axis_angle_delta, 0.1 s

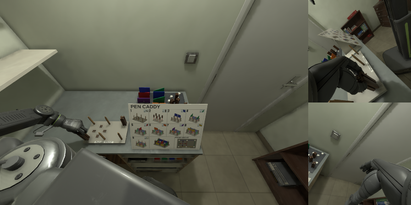R 526 -264 563, 0 0 -100, 100 0 0, 81, tips 13 -10 103, 18 89 104, 3 90 105, -11 90 102, -24 88 86. L 198 528 106, -1 -2 -100, -41 91 -1, 19, tips 12 -22 104, 20 -53 106, 5 -54 105, -8 -35 47, -18 -35 43. Base. Head 23 49. Camera 124 32 678, 61 26 -75, 39 -92 0

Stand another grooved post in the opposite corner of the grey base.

right position: 0.0 0.0 0.0
left position: -0.1 0.0 -0.7; rotation: 0.73 0.68 -0.01 0.4; gripper: 0.4; thumb: 0.2 -1.4 -0.4; index: -0.1 0.9 -0.3; middle: 0.0 0.7 -0.3; ring: 0.0 0.1 0.1; little: 0.0 0.0 0.0
base: 0.0 0.0 0.0
